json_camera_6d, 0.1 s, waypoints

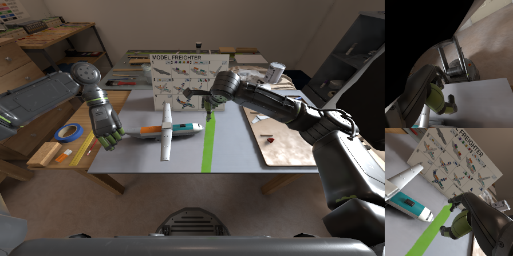R 64 -64 567, 0 65 76, -11 -75 65, 59, tips 15 15 124, 24 101 126, 6 78 125, -10 40 65, -21 39 59. L -285 50 463, -1 66 75, -43 -68 59, 23, tips 16 -20 106, 16 -73 108, 6 -44 74, -10 -40 66, -22 -39 60. Base. Head 0 49. Camera 535, 1 -65 -76
{"right": {"position": [0.064, -0.064, 0.567], "rotation": [-0.994, 0.082, -0.069, -0.108, -0.753, 0.649], "gripper": 0.059, "thumb": [0.015, 0.015, 0.124], "index": [0.024, 0.101, 0.126], "middle": [0.006, 0.078, 0.125], "ring": [-0.010, 0.040, 0.065], "little": [-0.021, 0.039, 0.059]}, "left": {"position": [-0.285, 0.050, 0.463], "rotation": [-0.902, 0.321, -0.289, -0.431, -0.683, 0.590], "gripper": 0.023, "thumb": [0.016, -0.020, 0.106], "index": [0.016, -0.073, 0.108], "middle": [0.006, -0.044, 0.074], "ring": [-0.010, -0.040, 0.066], "little": [-0.022, -0.039, 0.060]}, "base": [0.000, 0.000, 0.000], "head": [-0.001, 0.860]}

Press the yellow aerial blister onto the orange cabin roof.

{"right": {"position": [0.066, -0.064, 0.568], "rotation": [-0.994, 0.078, -0.073, -0.107, -0.750, 0.653], "gripper": 0.059, "thumb": [0.015, 0.013, 0.124], "index": [0.024, 0.104, 0.124], "middle": [0.006, 0.071, 0.125], "ring": [-0.010, 0.040, 0.066], "little": [-0.021, 0.039, 0.059]}, "left": {"position": [-0.282, 0.049, 0.464], "rotation": [-0.903, 0.307, -0.301, -0.429, -0.684, 0.590], "gripper": 0.023, "thumb": [0.017, -0.020, 0.106], "index": [0.016, -0.073, 0.108], "middle": [0.007, -0.044, 0.075], "ring": [-0.010, -0.041, 0.065], "little": [-0.021, -0.039, 0.060]}, "base": [0.022, -0.049, -0.043], "head": [-0.008, 0.860]}
